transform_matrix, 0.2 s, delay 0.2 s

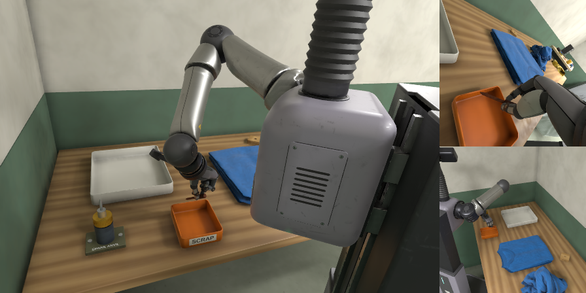R 291 -159 94, 9 -4 -99, -37 -93 1, 1, tips 13 30 105, 14 49 105, 6 38 54, -8 36 48. Base. Camera 68 414 526, 27 -86 -43, -94 -33 7
matrix: 0.923 -0.373 0.095 0.291 -0.370 -0.928 -0.045 -0.159 0.105 0.006 -0.994 0.094; gripper: 0.001; thumb: 0.013 0.030 0.105; index: 0.014 0.049 0.105; middle: 0.006 0.038 0.054; ring: -0.008 0.036 0.048
base: 0.000 0.000 0.000

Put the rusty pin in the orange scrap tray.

matrix: 0.946 -0.323 0.024 0.279 -0.323 -0.946 -0.005 -0.136 0.024 -0.003 -1.000 0.092; gripper: 0.000; thumb: 0.014 0.035 0.104; index: 0.014 0.044 0.104; ring: -0.008 0.036 0.047
